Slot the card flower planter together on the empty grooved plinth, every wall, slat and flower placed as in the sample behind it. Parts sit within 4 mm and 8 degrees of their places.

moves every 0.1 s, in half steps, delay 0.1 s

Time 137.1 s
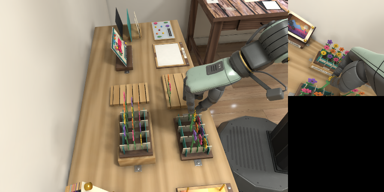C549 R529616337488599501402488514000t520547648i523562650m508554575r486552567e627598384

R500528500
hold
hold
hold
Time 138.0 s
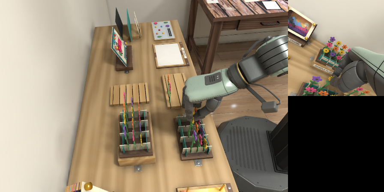C549 R528622337487599501402486515000t520547648i523562650m508554575r486552567e629599385

R500516500
R500518500
R502522501
R502524501
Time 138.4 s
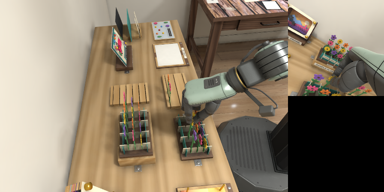C549 R528625337487599501402487516000t520547648i523562650m508554575r486552567e630599386

R500522500
hold
R500508500
hold
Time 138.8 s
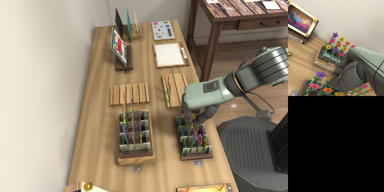C549 R528628337487599501402487516000t520547648i523562650m508554575r486552567e631599386

hold
R502500501t503512496i501489496
Rt501504499i500496499
Rt500499500i501500500
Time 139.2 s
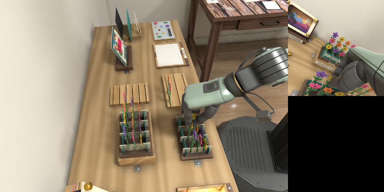C549 R528628337487599501402487516000t520547648i523562650m508554575r486552567e631599386

Ri501500500
R499500502t500499500i500501500
Rt500499500
Rt500497500i499503500
